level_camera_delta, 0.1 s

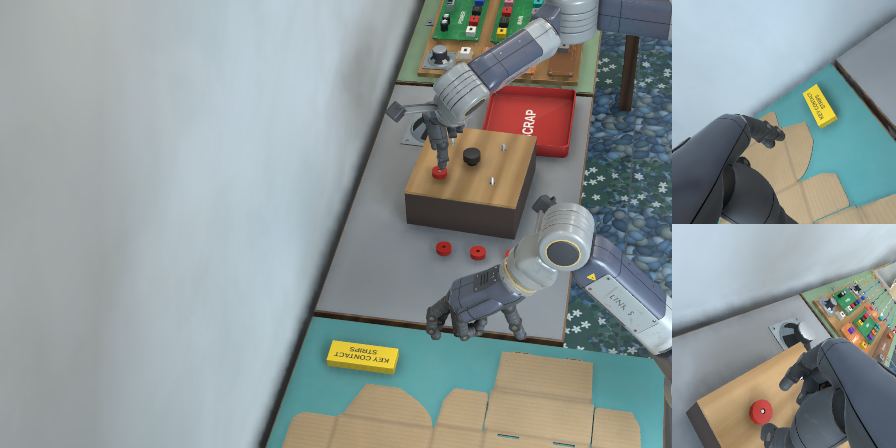R 67 1151 1425, 0 100 0, -17 0 99, 23, tips 16 20 125, 15 73 125, 6 43 74, -10 40 66, -22 39 60. L 92 1125 982, 0 100 0, 99 0 -17, 96, tips 15 12 123, 23 -106 124, 6 -106 125, -10 -40 66, -21 -39 60. Base. Camera 1288, -7 67 74, 100 10 0

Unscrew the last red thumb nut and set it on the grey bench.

R500511500500500500501t500500500i500500500m500500499r500500500l500499499 L500500500t500500500i500500500m500500500r500500500l500500500 B500500500
